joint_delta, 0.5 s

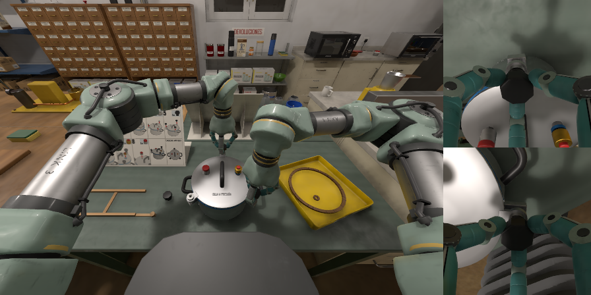R joints 97 31 -87 132 -118 112 38, 350 -102 165, 0 0 -100, -90 -44 0, 28, tips 0 -22 144, 19 10 145, -18 13 145. L joints 100 7 -99 72 -111 104 -35, 555 -4 163, 0 0 -100, 40 -92 0, 28, tips 0 22 145, 19 -11 145, -19 -11 145. Torso joints 329. Base. Head 0 42. Camera 111 -1 569, 74 0 -68, 0 -100 0

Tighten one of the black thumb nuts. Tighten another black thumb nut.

R476497530499477537718485t500527484i465482473m534478473 L512497479500525483268485t500471483i465520472m537520470 B500500500 E500500
